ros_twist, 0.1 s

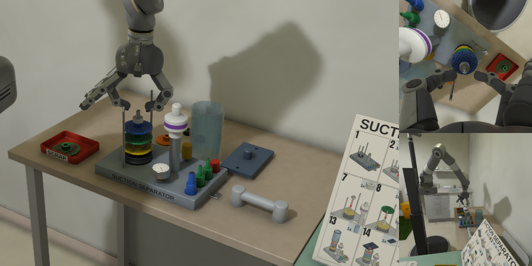R 454 -231 170, 0 3 -100, -23 97 3, 34, tips 0 -30 157, 30 125 157, 0 28 160, -30 123 159. Base. Camera -741 -644 782, 86 18 -47, 24 -97 6

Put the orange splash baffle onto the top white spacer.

twist: {linear: {x: 0.054, y: -0.011, z: 0.107}, angular: {x: -0.01, y: -0.01, z: -0.49}}
gripper: {position: 0.034}
thumb: {thumb_x: 0.000, thumb_y: 0.000, thumb_z: 0.000}
index: {index_x: 0.000, index_y: 0.000, index_z: 0.000}
middle: {middle_x: 0.000, middle_y: 0.000, middle_z: 0.000}
ring: {ring_x: 0.000, ring_y: 0.000, ring_z: 0.000}
cmd_vel: {linear: {x: 0.000, y: 0.000}, angular: {z: 0.00}}
